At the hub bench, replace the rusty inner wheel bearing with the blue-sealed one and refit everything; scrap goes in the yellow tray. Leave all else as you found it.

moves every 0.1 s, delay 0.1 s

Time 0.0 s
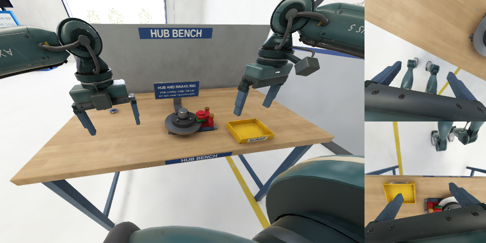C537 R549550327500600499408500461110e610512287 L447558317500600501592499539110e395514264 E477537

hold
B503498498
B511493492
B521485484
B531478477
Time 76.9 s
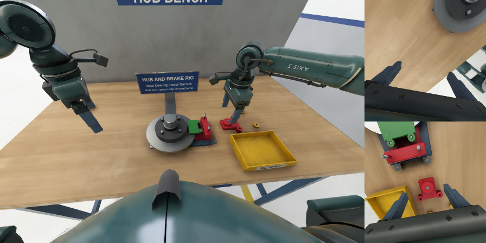C546 R539582337500600500490500600091e603529296 L430563312500600500557500418110e373523267 E495546

R447493485500501501500
R449495485e465490519
R455505487e466496517
R464516490e471504514
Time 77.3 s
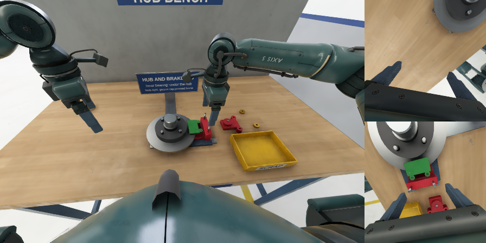C546 R517578330500600501491499600094e588525305 L431563312500600500557500418110e373523267 E495546

R479522495
R493520498
R499511500
R500503500
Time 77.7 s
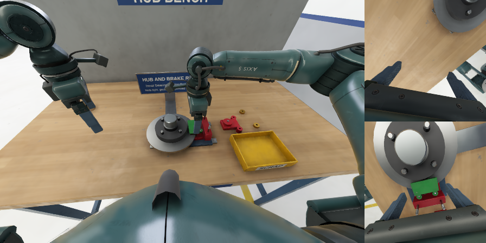C546 R507586328500600500491500600094e580528310 L431563312500600500557500418110e373523267 E495546

hold
R501500500
R501501500
R501507500500499500500
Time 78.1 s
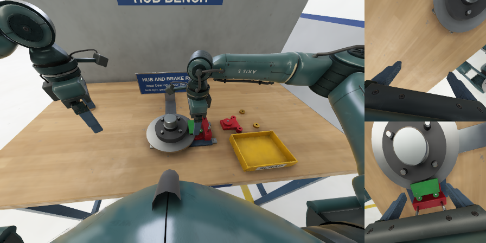C546 R507587328500600500491500600094e580529310 L431563312500600500557500418110e373523267 E495546

R501513500500499500489
R501515500
R500514500
R500508500
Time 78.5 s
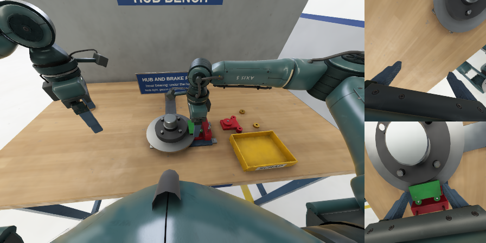C546 R507592328500600500490500600083e580531310 L430563312500600500557500418110e373523267 E495546

hold
R500500500
R500500500500499500476
hold
hold
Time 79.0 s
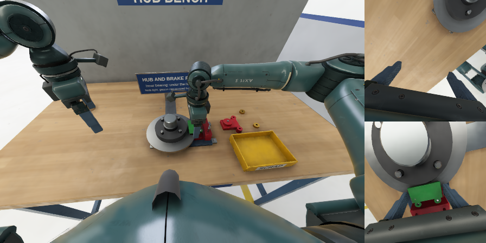C546 R507593328500600500490500599081e580532310 L430563312500600500557500418110e373523267 E495546

hold
hold
hold
R500494500
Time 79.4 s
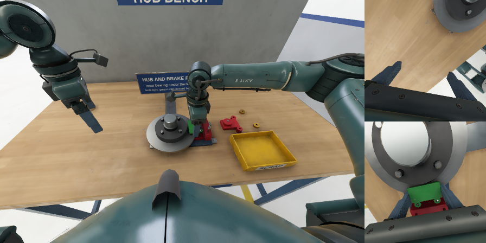C546 R507593328500600500490499599070e580532310 L431563312500600500557500418110e373523267 E495546

R500486500
R500475500
R500467500
R502464502
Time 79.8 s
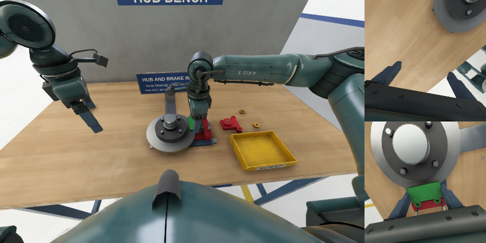C546 R507586328500600500490499599070e581529310 L430563312500600500557500418110e373523267 E495546

R506466507
R515479519
R525495530
R531506537
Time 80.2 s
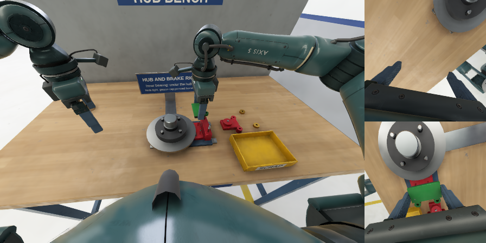C546 R512574333500600500489500599070e582524308 L431563312500600500557500418110e373523267 E495546

R533512539
R533514539500500499500
R532514538e504506499
R532514538e502506500
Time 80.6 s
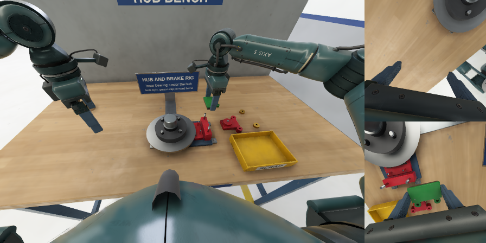C546 R526579350500600500489500599070e587528307 L431563312500600500557500418110e373523267 E495546

R533514539e498506502
R533515539
R531515537
R524522530
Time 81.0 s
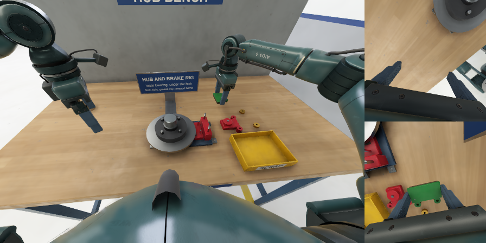C546 R540586368500600499490500599070e586531307 L430563312500600500557500418110e373523267 E495546

R516530521
R508532511
R502527503
R500518500
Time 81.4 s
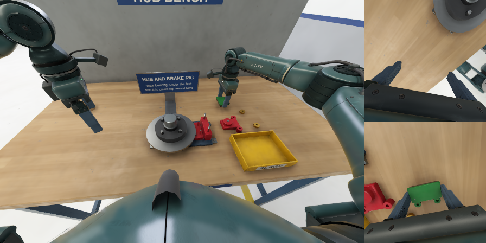C546 R546597375500600500490500599070e582537309 L430563312500600500557500418110e373523267 E495546

R499511500
hold
R500502499500500500515
hold
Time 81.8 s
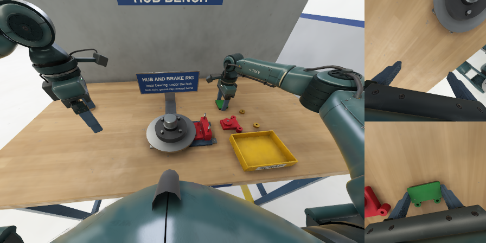C546 R546602376499600500490500599070e582539310 L431563312500600500557500418110e373523267 E495546

hold
hold
hold
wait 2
R500491500 L508500500501499498500
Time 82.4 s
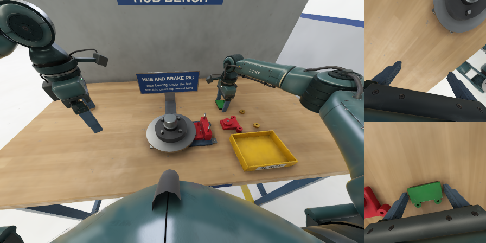C546 R547603375500600500490500599085e582540309 L431563312500600500557500418110e373523267 E495546

R499480500500501500500 L519501501502499496500
R497471498500504499500 L533504503504498494500
R493467494500510498525 L544507504506497492500
R484470487499523497500 L551508504507496491500e514498519
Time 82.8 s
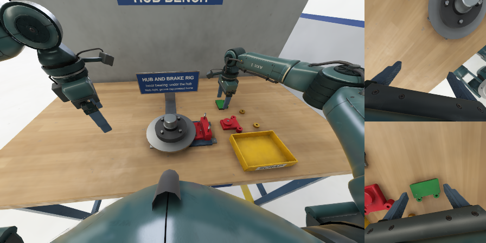C546 R546595375500600501492500600085e583536309 L439564313505600504559500419110e375523270 E495546

R475478480499535496500 L554509505508496490500e515498520
R468484475498544495500 L554510506508496490500e518501522
R465486473497550494500 L551513505508497490500e520504522
R463486472496552495500 L539524503506498492500e514510517
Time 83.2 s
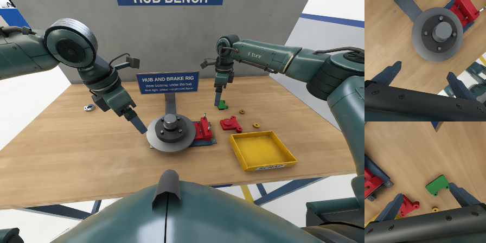C546 R538585368505600498531500595110e580530310 L459568315517598514563500422110e382523279 E495546

R463487471495553496500 L525534502504498495500
R463487470493553497500 L512532501
R463487471492553498500e487493502 L504523500501500499500
R463487471493553500500 L500512500
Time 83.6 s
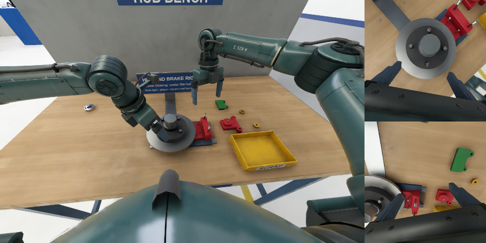C546 R522579356507599486589500545110e572527312 L474579316525594522566500425110e388528286 E495546

R462487471493553501500 L499503500
R462487471493553503500
R464491473493550504500
R473509480495539504500
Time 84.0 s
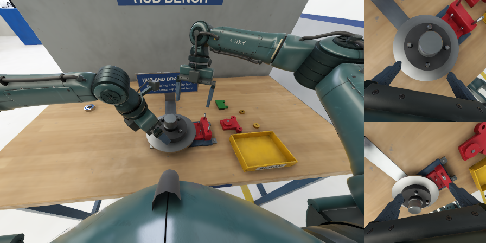C546 R505574343491596475595500467110e572524312 L474583316526594522566500425110e387530286 E495546

R483526488497525503500
R492529495498512501500
R498522499
R500512500
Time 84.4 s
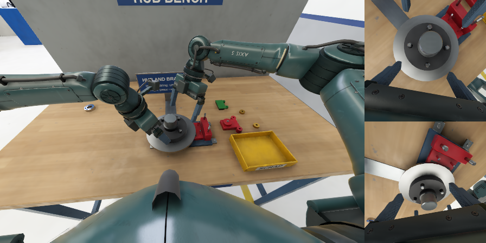C546 R495580335475594477566500425110e575528311 L474583316526594522566500425110e387530285 E495546

hold
hold
R498506497 L503505504
R495513495 L505511508
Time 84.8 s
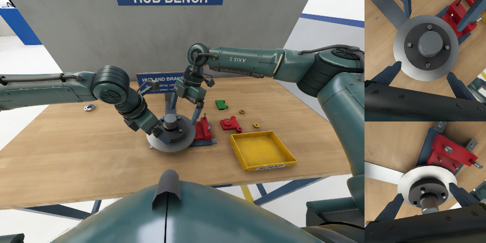C546 R495583335475594477566500425110e575529311 L474583316526594522566500425110e387530286 E495546

R496517496e500504500 L505516507
R498517498 L503518503
R498514498 L503514502
R496510497 L503509504
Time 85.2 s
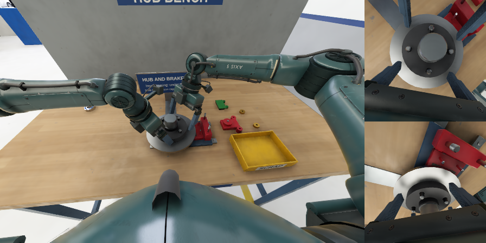C546 R493590333475594477566500425110e574531312 L476589319526594522566500424110e389533288 E495546

R495505495 L505505505
R494502494 L506502505
R493500494 L507500505
R492500493 L508500507
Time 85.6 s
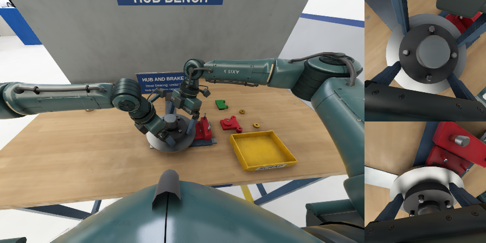C546 R492593332475594478565500424110e573532312 L478592321525594522566500425110e391535289 E495546

R492500492
L508500507
hold
hold
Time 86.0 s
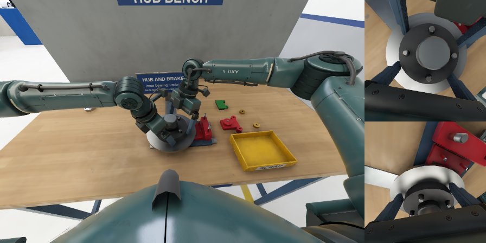C546 R492593332476595480565500424110e573532313 L478592321523595520566500425110e393534290 E495546

R492495492 L508495507
R492491492 L508491507
R491486492 L508486507
R491482492 L507481506e502489500
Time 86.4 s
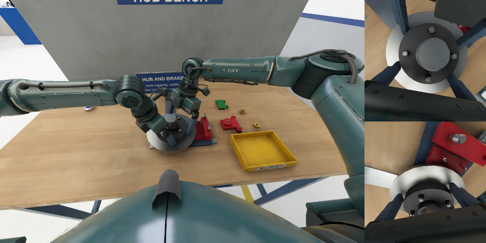C546 R492592331477595480565499424110e573531312 L478592320523595519566500425110e393534290 E495546

R491478492498499504500 L507476506
R491474492 L507472507
R491470492 L507468507
R491467491 L507465506
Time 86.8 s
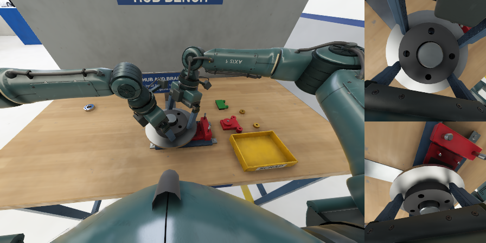C546 R492583331477595480565500424110e573528312 L478584320523596519566500425110e393530290 E495546

R490466491 L507464506
R489466491 L505464506
R483469489 L499466504
R474473487 L491470502
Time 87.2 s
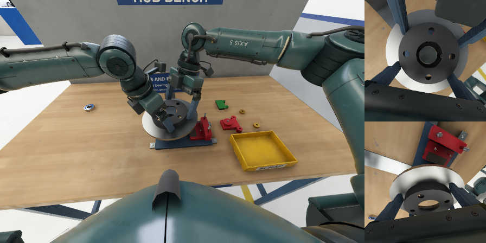C546 R492572331477595480565500424110e572522311 L477573320522596519566500424110e393524289 E495546

R460483483 L477480498
R448493479 L465490494e464503468
R441500476 L457497491
R439502476 L455499491
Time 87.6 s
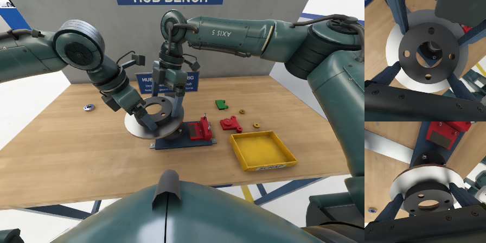C546 R477567327477595480565499424110e562519312 L463567316523596519566500425110e383524280 E495546

R438503476 L455499490
R438503475 L455500490
R440505476 L457502490
R445508477 L461505492
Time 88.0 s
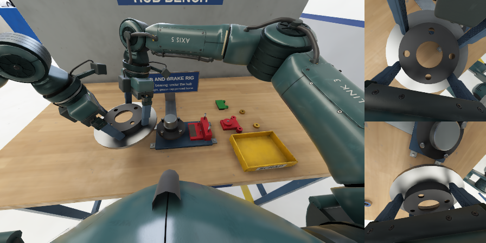C546 R454570321478595480565499424110e542519312 L440570310523595519566500425110e368530260 E495546

R457515480 L473512495
R470522484 L487519499
R482527488 L498524502
R488528490 L504526504
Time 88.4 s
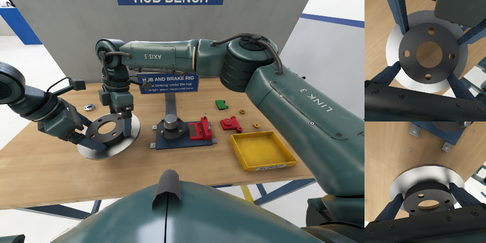C546 R441579318478595480565499424110e527524310 L427580307523595520566500425110e363535244 E495546

R491529490 L507527504
R491527490 L508525504
R491521490 L508518504
R491513490 L507511504
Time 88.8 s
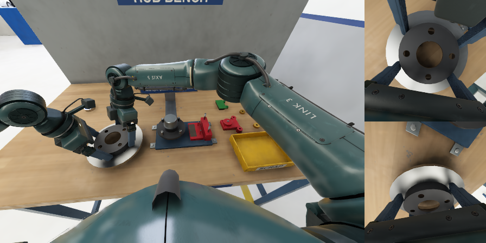C546 R441592317477595480566499424110e526531310 L427592306523595520566500425110e362539242 E495546

R491508491 L508506504e500499501
R491505491 L508503505
R492504491 L508502505
R492503491 L507502504
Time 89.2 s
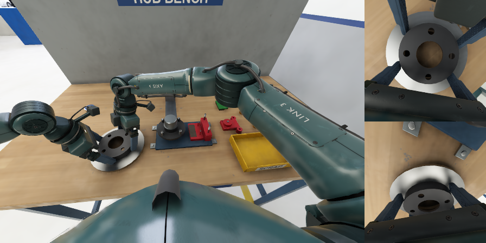C546 R441600317477595480566500425110e526535310 L427599306523595520566500425110e362540242 E495546

R495501494 L503501501
R499501498 L499501498
R503501502 L496501495
R507501505 L493501493
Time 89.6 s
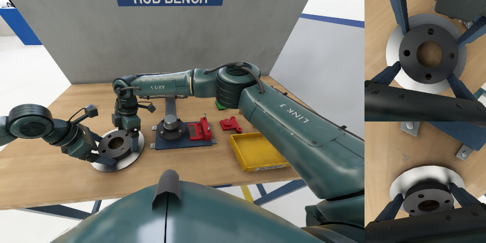C546 R441600317475594478566500425110e526536311 L427599306525594522566500425110e362540240 E495546

R505500504 L495500494
R502499502 L498499498
hold
hold
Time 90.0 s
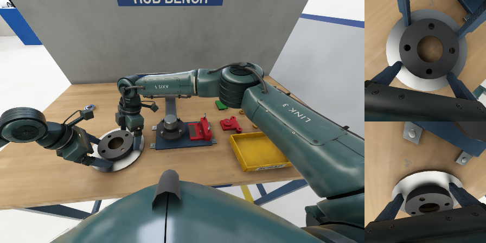C546 R443600319474594478566500425110e529536312 L425600304526594522566500425110e361540236 E495546

R500491500
R500480500
R499467500
R501457500 L500499500
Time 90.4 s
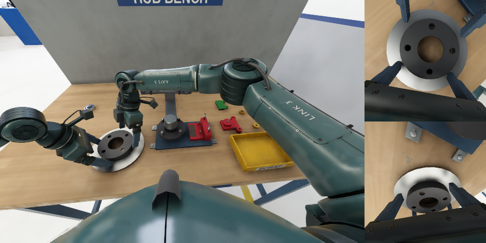C546 R443596319474594478566500425110e529534312 L425600304526594522566500425110e361540236 E495546

R509453501 L500492500
R519457501501500499500 L502483500
R534473502502500497500 L508473503499500501500
R547490503503500496500 L516467507498500502460
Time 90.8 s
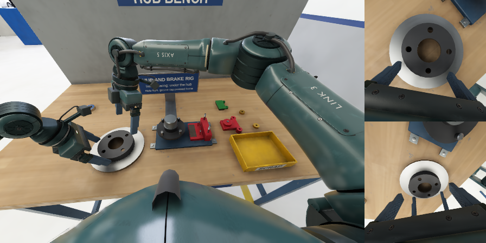C546 R449575319475595479566501425110e534524312 L425594304525594522566500425110e361539236 E495546

R553499504503500496500 L528471512497500503460
R553501504502500496500 L538478514496500505463
R553501504502500496500 L543483516495500506500e525482564
R553500504503500496500 L544484517495500505500
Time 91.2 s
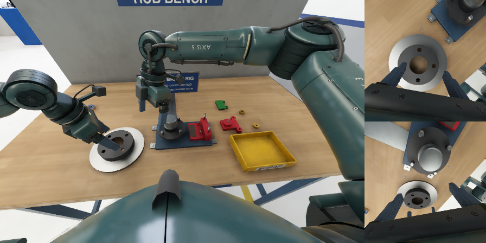C546 R472574321481597483566500425110e553519313 L439583309520596517566500425082e365536254 E495546

R553500504503500496500 L543483516495500505500
R553500503503500496500 L543484515495500505500
R553501503503500496500 L544485516496500505500
R553501504503500496500e540496484 L544484516496500505500e547481539
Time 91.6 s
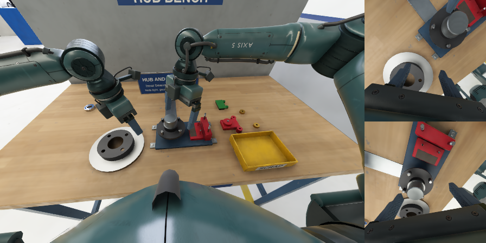C546 R495574322486598489566501424110e573517309 L458575317512599509566499425068e381528279 E495546

R553501504503500495500 L543484516496500505500
R553500503503500495500 L543485516496500505500
R553500503503500496500 L540492515496501505500
R553500504503500496500 L534499513497501504500
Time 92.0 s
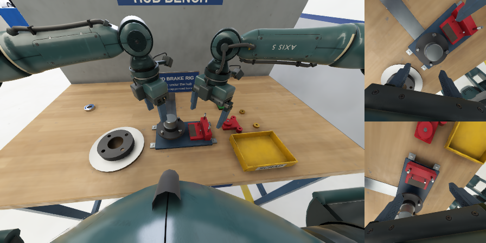C546 R519574324492599494566500424110e591516301 L477568324504600503566500425068e402521294 E495546

R553500504503500496500 L521508508498500503500
R551502503503500496500 L508513503
R546509503503500496500 L501509501
R538516503502500496500 L500503500
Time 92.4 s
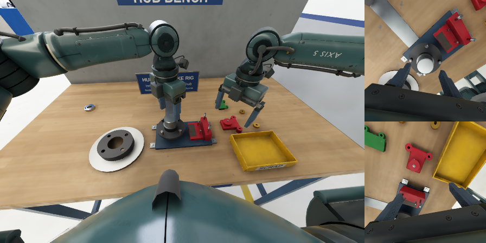C546 R539575325496600498566501425110e607520290 L484571327500600500566500425068e415521300 E495546

R523519501e511507489
R509518500
R502511501
hold
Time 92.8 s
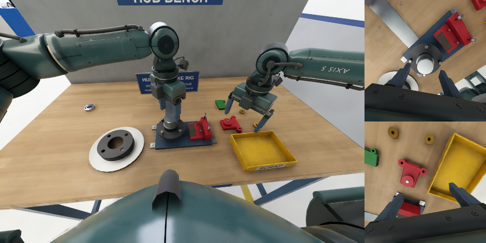C546 R550583326500600500566500425110e613523284 L485572327500600500566500425068e415522300 E495546

hold
hold
L500507500
L500513499500500500489
L500516499e499506501
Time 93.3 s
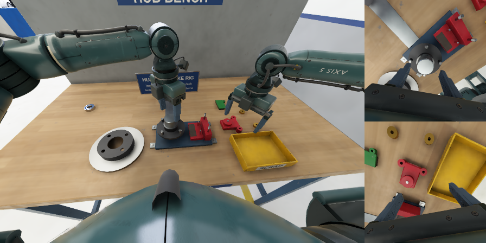C546 R550583326500600500566500425110e613524285 L485573327500600500566500425068e415522300 E495546

L500516500e499506501
L500516500e499506501
L500513500e500505501
L500507500
